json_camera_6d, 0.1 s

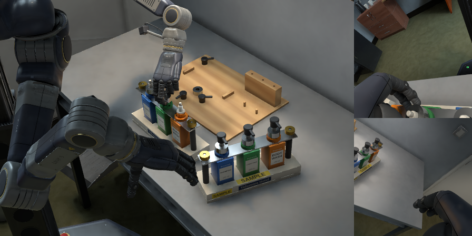R -34 126 1084, 7 77 63, 92 -29 26, 96, tips 15 -12 123, 21 106 124, 4 106 125, -13 107 122, -28 104 102. L -36 -66 1675, 8 78 63, 34 -61 71, 27, tips 16 -25 124, 24 -68 125, 6 -68 125, -10 -43 56, -22 -42 51. Base. Camera 1160, -7 -77 -63
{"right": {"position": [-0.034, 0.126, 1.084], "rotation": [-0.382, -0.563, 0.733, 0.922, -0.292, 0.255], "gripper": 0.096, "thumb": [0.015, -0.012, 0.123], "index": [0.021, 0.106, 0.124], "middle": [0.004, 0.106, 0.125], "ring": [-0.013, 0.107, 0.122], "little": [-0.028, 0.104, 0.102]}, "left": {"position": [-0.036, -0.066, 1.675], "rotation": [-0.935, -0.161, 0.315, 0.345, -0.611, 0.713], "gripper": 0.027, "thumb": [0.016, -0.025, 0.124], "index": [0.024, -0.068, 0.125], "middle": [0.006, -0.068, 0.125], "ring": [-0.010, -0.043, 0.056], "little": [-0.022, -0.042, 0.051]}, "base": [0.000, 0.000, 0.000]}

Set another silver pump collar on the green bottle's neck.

{"right": {"position": [-0.033, 0.126, 1.084], "rotation": [-0.382, -0.563, 0.733, 0.922, -0.292, 0.256], "gripper": 0.096, "thumb": [0.015, -0.012, 0.123], "index": [0.021, 0.106, 0.124], "middle": [0.004, 0.106, 0.125], "ring": [-0.013, 0.107, 0.122], "little": [-0.028, 0.104, 0.102]}, "left": {"position": [-0.035, -0.065, 1.676], "rotation": [-0.677, -0.421, 0.603, 0.732, -0.469, 0.494], "gripper": 0.013, "thumb": [0.017, -0.042, 0.119], "index": [0.023, -0.059, 0.123], "middle": [0.006, -0.059, 0.122], "ring": [-0.010, -0.043, 0.056], "little": [-0.021, -0.041, 0.051]}, "base": [0.000, 0.000, 0.000]}
